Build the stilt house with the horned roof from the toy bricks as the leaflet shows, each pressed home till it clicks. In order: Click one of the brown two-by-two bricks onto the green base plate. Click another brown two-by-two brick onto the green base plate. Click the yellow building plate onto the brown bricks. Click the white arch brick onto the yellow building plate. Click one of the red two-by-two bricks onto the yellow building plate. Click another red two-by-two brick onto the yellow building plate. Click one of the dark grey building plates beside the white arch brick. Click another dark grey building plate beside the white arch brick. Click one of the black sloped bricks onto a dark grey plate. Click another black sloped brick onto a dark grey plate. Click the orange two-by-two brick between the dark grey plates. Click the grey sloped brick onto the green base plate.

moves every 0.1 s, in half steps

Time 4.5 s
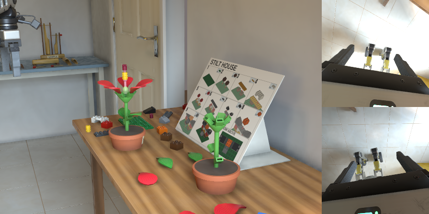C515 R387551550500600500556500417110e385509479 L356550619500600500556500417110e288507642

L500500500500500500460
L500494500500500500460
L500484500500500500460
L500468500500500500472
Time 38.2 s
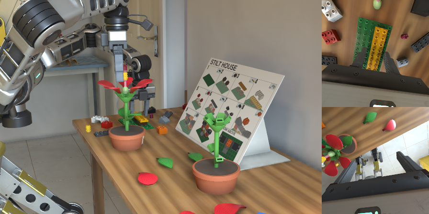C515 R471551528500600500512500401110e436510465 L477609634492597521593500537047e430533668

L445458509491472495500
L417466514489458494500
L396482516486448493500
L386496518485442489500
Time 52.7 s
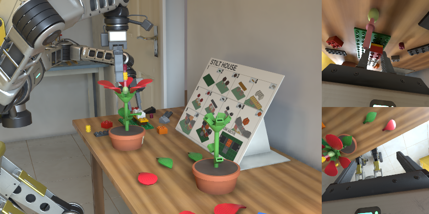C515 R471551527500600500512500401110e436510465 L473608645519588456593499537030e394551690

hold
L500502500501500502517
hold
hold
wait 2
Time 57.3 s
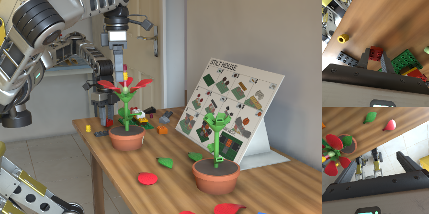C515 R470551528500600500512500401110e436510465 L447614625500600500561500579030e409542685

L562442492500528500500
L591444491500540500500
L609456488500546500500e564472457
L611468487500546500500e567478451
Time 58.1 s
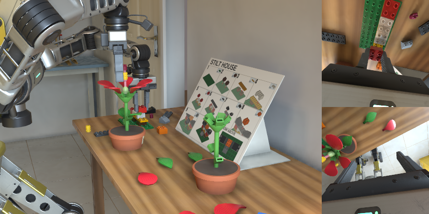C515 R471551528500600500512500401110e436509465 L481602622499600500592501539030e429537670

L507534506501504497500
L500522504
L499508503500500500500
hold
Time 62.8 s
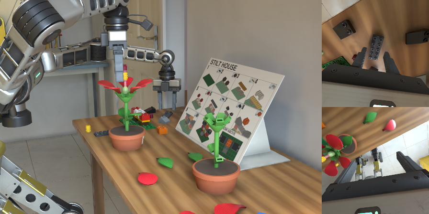C515 R470551528500600500512500401110e436509465 L506611662500600500597500474046e435548668

L500514500
L500526500
L500534500
L500530500
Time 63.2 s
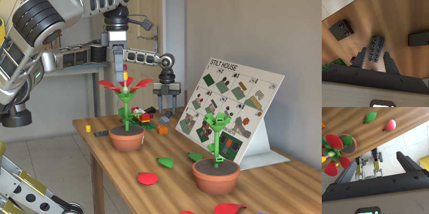C515 R471551528500600500512500401110e436509465 L506615662500600500597500474046e435550668

L500518500
L500506500
hold
L500500500500500500460
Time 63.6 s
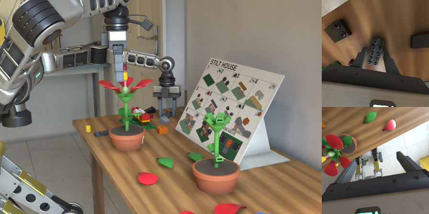C515 R470551528500600500512500401110e436509465 L506618662500600500597500474046e435551668

L500500500500500500460
L500500500500500500461
hold
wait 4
L499486498500498500500
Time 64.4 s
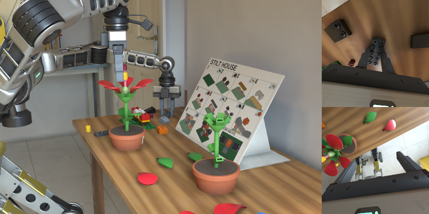C515 R470551528500600500512500401110e436509465 L506618662500600500597500474031e435551668

L494470491500496500500
L480450472500486500500
L463440446500474500500e473456519
L449442422500462500500
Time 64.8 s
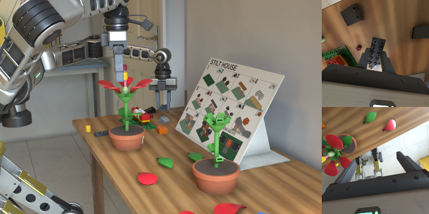C515 R471551528500600500512500401110e436509465 L501607654501600501599499488031e432545670

L438452406498454501500
L433460400498450501500
L433466400498450501500
L440482410499456503500
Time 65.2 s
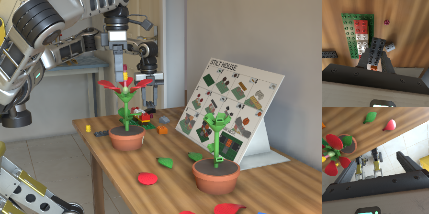C515 R470551528500600500512500401110e436510465 L487599633501600500597499523031e427538673

L450500425499462503500
L470518452498476501500
L486524477500490500500
L495518493
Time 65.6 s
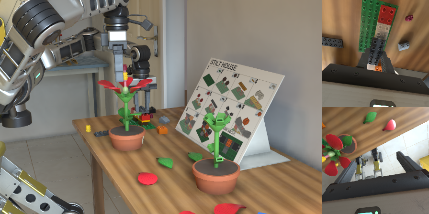C515 R470551528500600500512500401110e436510465 L481602625500600500593500537031e427538672

L499508498498498501500
hold
L501500502500500500500
hold
hold
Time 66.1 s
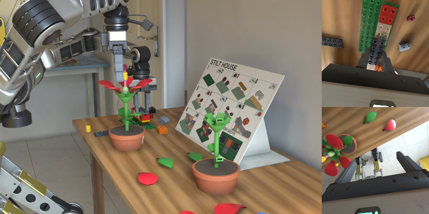C515 R470551528500600500512500401110e436510465 L481603625500600500593500537031e428538672

L504500500500498500500
L509502501
L510504503500498500500
hold
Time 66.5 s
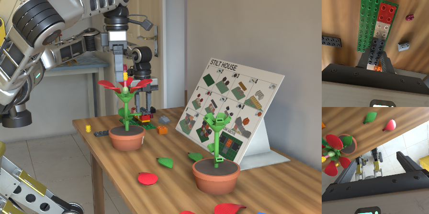C515 R471551528500600500512500401110e436510465 L482603625500600500592500539031e428538672

L503502501
L500504500
L500504500
L500504500
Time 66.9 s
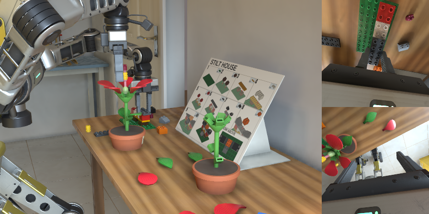C515 R471551528500600500512500401110e436510465 L483604625500600500592500539031e428539672

L500504500
L500506500
L500512500
L500520500
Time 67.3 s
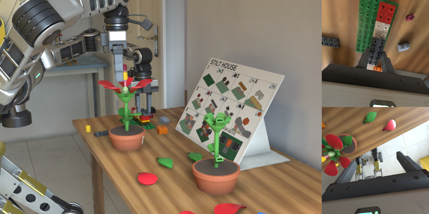C515 R470551528500600500512500401110e436509465 L483605625500600500592500539031e429539672

L500526500e502502499
L500532500
hold
L500524500
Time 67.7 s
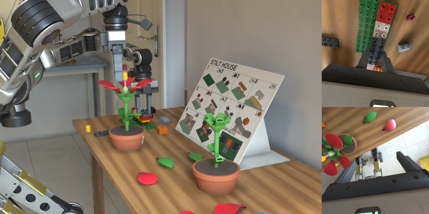C515 R470551527500600500512500401110e436509465 L483605625500600500592500539031e429538671

L500514500
L500504500
L500502500
hold
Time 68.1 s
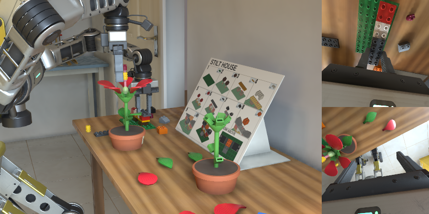C515 R470551527500600500512500401110e436510465 L483605625500600500592500539031e429538671

hold
hold
L500502500500500500516
hold
hold
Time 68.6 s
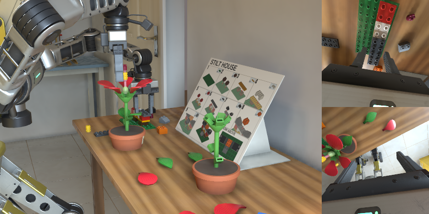C515 R471551528500600500512500401110e436509465 L483606625500600500592500539047e429538671

hold
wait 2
L498484501
L496468502500502500500
L484452504500512500500
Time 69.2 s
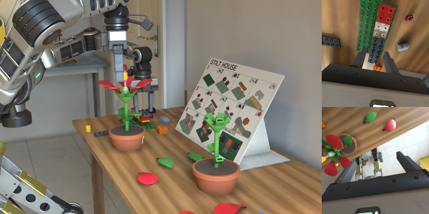C515 R470551528500600500512500401110e436509465 L482602625500600500592500538047e428537672

L467450509500524500500
L440464516498544501500
L416484517498562501500
L409500505500576500500
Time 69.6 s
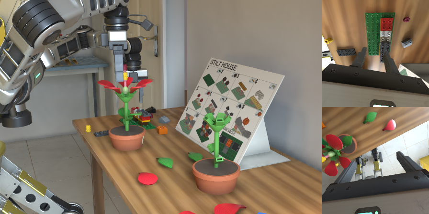C515 R471551528500600500512500401110e436509465 L473595628500600500599500515047e418536678

L416512485500582500500e463508521
L433520458501584502500e491500506
L446524438501584502500
L458528422500584500500
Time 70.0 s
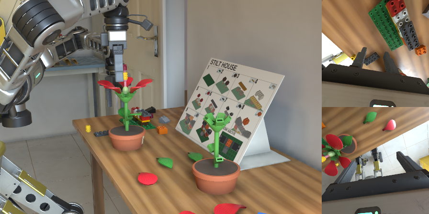C515 R470551528500600500512500401110e436509465 L456598620500600500587500450047e416537680

L462530418500582500500
L468538427500572500500
L475544443500556500500e548506465
L486544467498532501500
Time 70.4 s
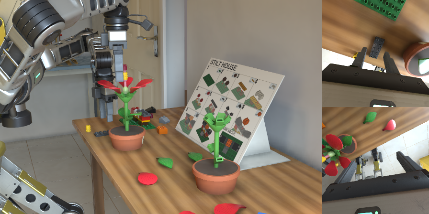C515 R471551528500600500512500401110e436509465 L449606605501600500550500413047e427539673

L494538485498512501500
L498522496
L500508500500500500500
hold
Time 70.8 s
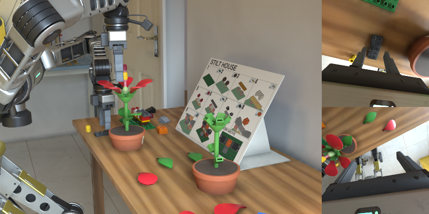C515 R470551528500600500512500401110e436509465 L448611603500600500544500410047e429541672

hold
hold
L498512501
L499524503
L501532502
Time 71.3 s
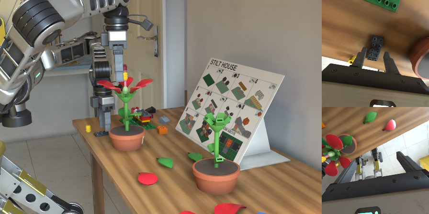C515 R470551528500600500512500401110e436509465 L448614604500600500545500410047e430542672

L500530500
L500518500
L500506500
hold
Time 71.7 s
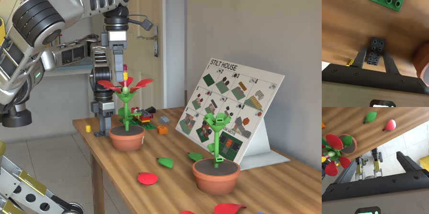C515 R470551528500600500512500401110e436509465 L448618604500600500545500411047e430544671

L500500500500500500460
L500500500500500500460
L500500500500500500464
hold
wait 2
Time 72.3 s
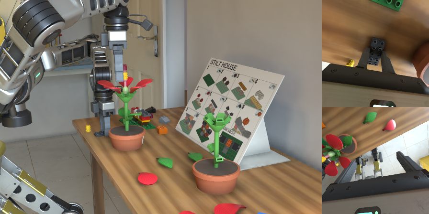C515 R470551528500600500512500401110e436509465 L448618604500600500545500411031e430544671

L501484502
L502468504500498500500
L508454514500488500500
L514450529500474500500
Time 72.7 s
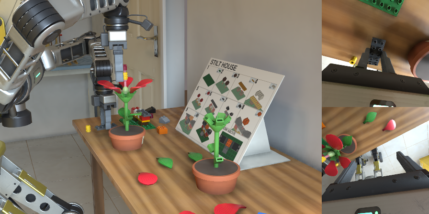C515 R471551528500600500512500401110e436509465 L449611606500600500550500413031e428542673

L527456551500454500500e456480529
L540466572500436500500
L548470582501422502500
L553470582501418502500
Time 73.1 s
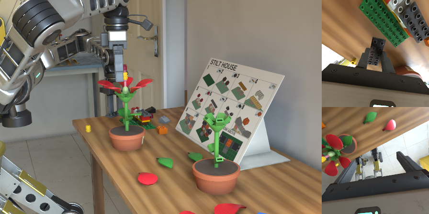C515 R470551528500600500512500401110e436509465 L456604619500600499581500441031e418540680

L554472580502416499500
L552474576502416499500e477494512
L549476573502416499500e483492507
L548480569500420500500e489496505
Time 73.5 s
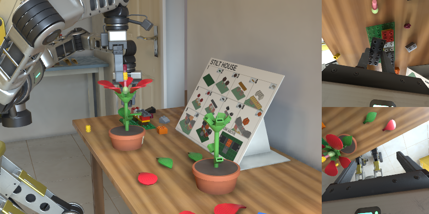C515 R470551528500600500512500401110e436509465 L469598637500600500600500507031e413539682

L542498556500432500500e498500501
L533514538502448499500
L520526518502470499500
L510530504502488499500
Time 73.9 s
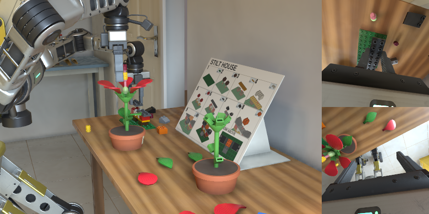C515 R471551528500600500512500401110e436509465 L474600644500600500593500538031e413540682

L504522498
L499508498500500500500
hold
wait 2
L502502499
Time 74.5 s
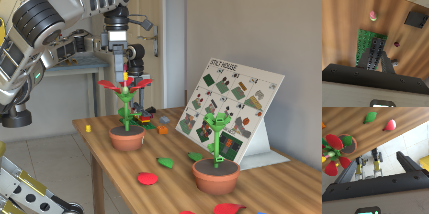C515 R470551528500600500512500401110e436509465 L475603644500600500592500539031e414541682

L502506499
L500508500
L500506500
L500506500
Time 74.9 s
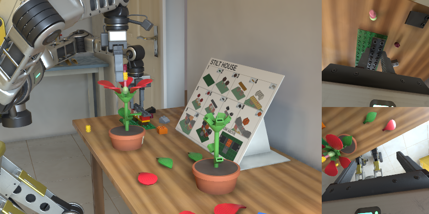C515 R470551528500600500512500401110e436509465 L475604644500600500592500539031e414541682

L500508500
L500512500
L500520500
L500526500500500500500
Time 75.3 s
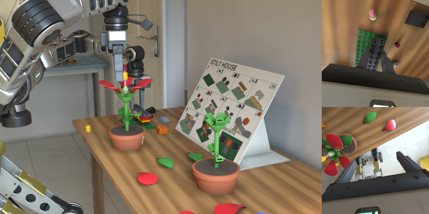C515 R470551527500600500512500401110e436509465 L475604644500600500592500539031e414541682

L500532500
hold
L500524500
L500514500
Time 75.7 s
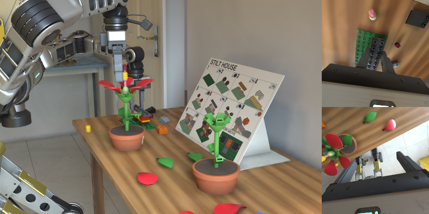C515 R470551527500600500512500401110e436509465 L475605644501600500592499539031e414542682

L500504500
L500502500
hold
hold
hold
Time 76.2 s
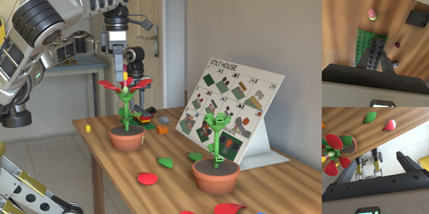C515 R470551527500600500512500401110e436510465 L475605643501600500592499539031e414542682

L500502500500500500516
hold
hold
hold
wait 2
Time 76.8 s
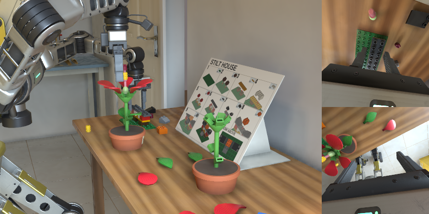C515 R470551528500600500512500401110e436509465 L475606644501600500592499539047e414542682

L503484501500498500500
L510468504498492501500
L536460515492474497500
L567464527485452491500
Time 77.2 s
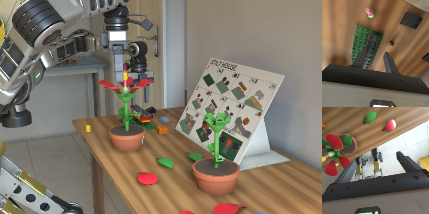C515 R470551528500600500512500401110e436509465 L480599646503600496586500551047e415541682

L595480537481434486500e523496486
L611498545480424482500e530504483
L618508551482418477500e536510481
L619512553485418474500e538512478
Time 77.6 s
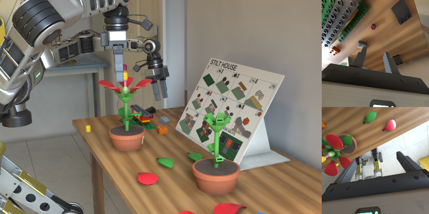C515 R470551528500600500512500401110e436509465 L504598655521597489546500589047e421541678

L620512555491418471500
L618514558495418472500
L611522554499424472500
L595534548503434475500
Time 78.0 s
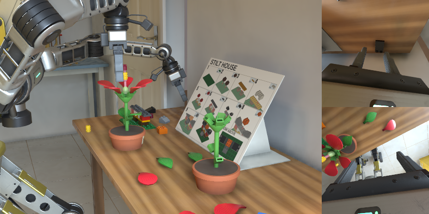C515 R470551528500600500512500401110e436509465 L525601665540592501497501600047e431544670

L560538532504456483500
L528536517503480492500
L509522507
L503510501501498497500
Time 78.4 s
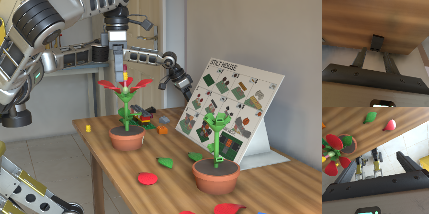C515 R471551528500600500512500401110e436509465 L534608670545588511476500597047e437549665

L499502498
L500500500500500500500
hold
hold
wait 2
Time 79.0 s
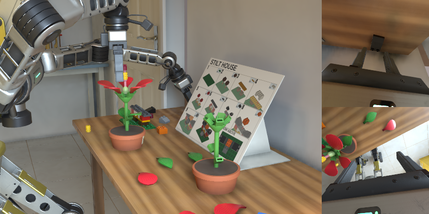C515 R470551528500600500512500401110e436509465 L534608670546588511476500597047e437549665

L500516500
L498532501
L498542501
L500536500500502500500
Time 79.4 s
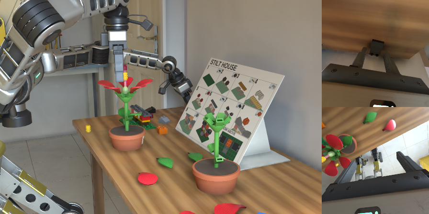C515 R471551528500600500512500401110e436509465 L533613670546588511476500597047e437551665

L500522500
hold
hold
L500502500500500500460
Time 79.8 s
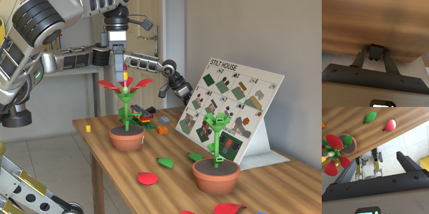C515 R470551528500600500512500401110e436509465 L533616670546588511477500597047e438553665

L500502500500500500460
L500500500500500500469
hold
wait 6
L497488499
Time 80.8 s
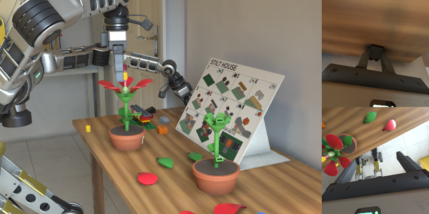C515 R470551528500600500512500401110e436509465 L533616670546588511477500597031e438553665

L493474494500504500500
L480456478500518500500
L462446459500534500500
L439450436500552500500e441464550
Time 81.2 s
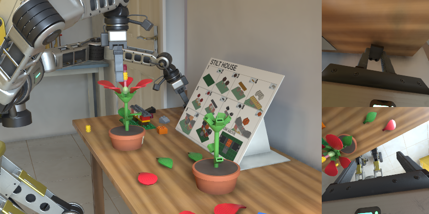C515 R471551528500600500512500401110e436509465 L527607664547588503494500600031e432548670

L424460421498566501500
L417468413498572501500
L414470412498572501500
L414472410501572502500
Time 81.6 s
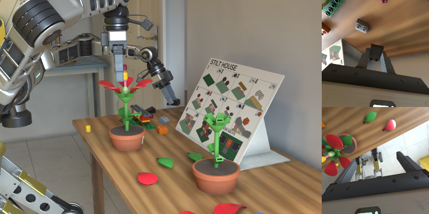C515 R470551528500600500512500401110e436510465 L510600646543588480544500590031e420544680

L412474411501574502500
L410476411498574501500
L411480415498572501500
L422494426499564503500e493498503
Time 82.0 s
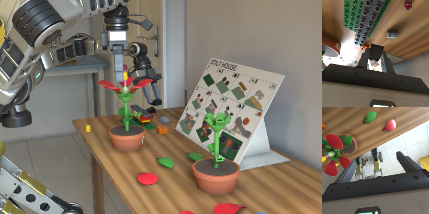C515 R470551528500600500512500401110e436510465 L494595630529588463579499561031e413545683

L436510439499552503500
L462522464498532501500
L482526483498514501500
L494518496
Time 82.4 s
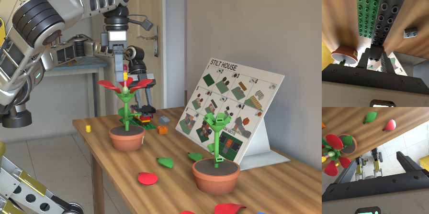C515 R471551528500600500512500401110e436510465 L484599621518588456592500539031e413546683

hold
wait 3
L502502499
L502506499
L502508499
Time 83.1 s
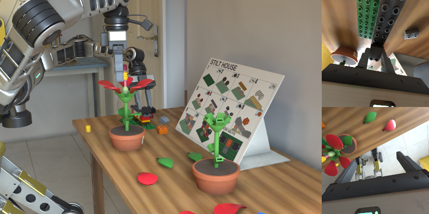C515 R470551528500600500512500401110e436510465 L484600621518588456592500539031e413547683

hold
L500504500
L500506500
L500512500
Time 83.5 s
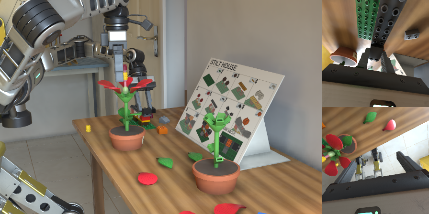C515 R470551528500600500512500401110e436510465 L484601621518588456592500539031e413547683

L501516497
L501520497
L501522497
L501520497
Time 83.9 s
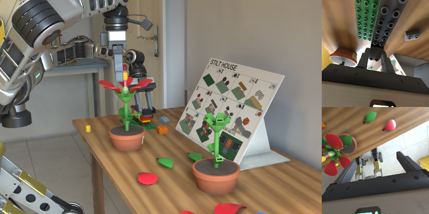C515 R470551528500600500512500401110e436510465 L485602621519588456592500539031e414548683

L499518498
L500510500
L498504501
L498502501
hold
